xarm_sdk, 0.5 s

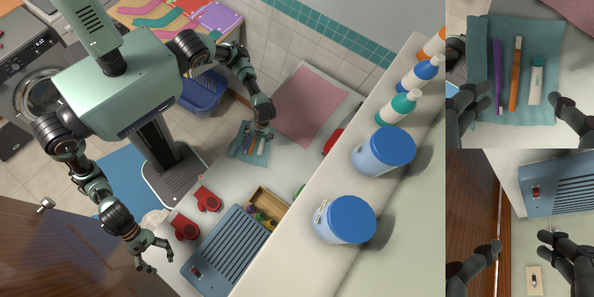R 510 -259 1094, 77 0 -64, 0 100 0, 45, tips 0 -32 145, 12 31 146, -12 30 146. L 340 365 937, 0 0 -100, 84 54 0, 74, tips 0 46 145, 12 -45 147, -12 -45 147. Base. Camera 611 -73 2033, -28 24 -93, 64 77 0
right.set_servo_cartesian([510.3, -259.5, 1093.6, -180.0, 49.9, -179.9])
right.set_gripper_position(305)
right.move_thumb(0.0, -32.0, 145.2)
right.move_index(11.5, 30.6, 146.5)
right.move_middle(-11.5, 30.1, 146.4)
left.set_servo_cartesian([340.2, 365.3, 937.0, 179.9, -0.1, 122.6])
left.set_gripper_position(497)
left.move_thumb(0.0, 45.9, 145.5)
left.move_index(11.5, -45.0, 146.8)
left.move_middle(-11.5, -44.9, 146.8)
base.move(0.0, 0.0, 0.0)

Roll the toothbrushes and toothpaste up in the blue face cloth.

right.set_servo_cartesian([510.6, -259.4, 1093.6, -180.1, 50.0, -180.0])
right.set_gripper_position(306)
right.move_thumb(0.0, -32.1, 145.2)
right.move_index(11.5, 31.0, 146.8)
right.move_middle(-11.5, 31.1, 146.1)
left.set_servo_cartesian([328.9, 362.7, 937.8, 180.0, -0.1, 122.6])
left.set_gripper_position(643)
left.move_thumb(0.0, 55.1, 145.6)
left.move_index(11.5, -53.9, 147.0)
left.move_middle(-11.5, -54.1, 147.0)
base.move(0.1, 0.0, 0.0)
